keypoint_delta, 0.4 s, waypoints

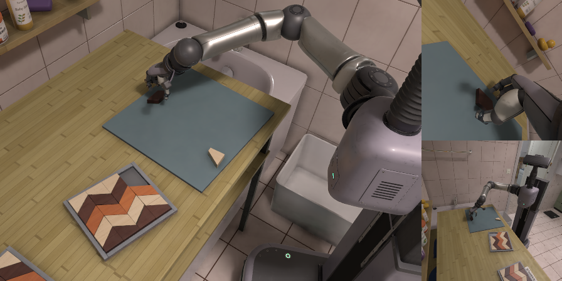R -93 763 853, 2 100 -1, -81 2 59, 30, tips 12 10 104, 12 69 106, 5 36 62, -8 34 55. Base. Camera 1618, 6 75 66, 100 -8 0

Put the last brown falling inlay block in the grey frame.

R502513519502501501492499503t500500500i500500500m500500500r500500500
